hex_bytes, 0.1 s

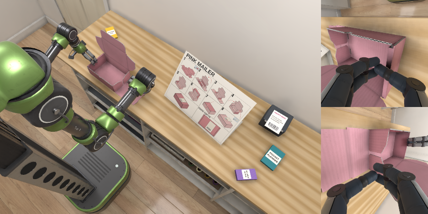R -156 1025 694, -57 61 55, -56 -78 29, 0, tips 0 -4 139, 12 6 148, -12 7 147. L -389 1032 844, 55 80 -24, -59 57 57, 0, tips 0 8 139, 12 1 144, -12 1 144. Base. Camera 1117, 0 88 47, 100 0 0

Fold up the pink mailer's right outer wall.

8177B97E88177F8808C538007E280380081E7F98008247F97BE78E80C7CE7FC80DBF480082F8088007BC8078007B9807800800800
